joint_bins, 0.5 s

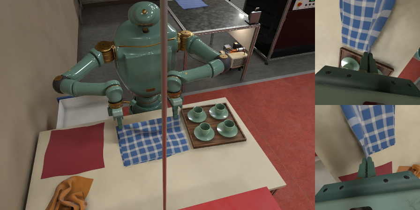R joints 92 54 -77 120 110 -111 11, 499 -230 913, 23 0 -97, 97 -1 23, 3. L joints 103 24 -91 108 112 -107 29, 501 62 913, 22 0 -97, -97 -2 -22, 2. Torso joints 238. Base. Camera 1276 -203 1774, -71 16 -69, 24 97 -2

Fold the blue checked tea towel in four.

111 138 121 152 107 138 139 13 117 131 117 151 111 134 148 0 128 128 128 128
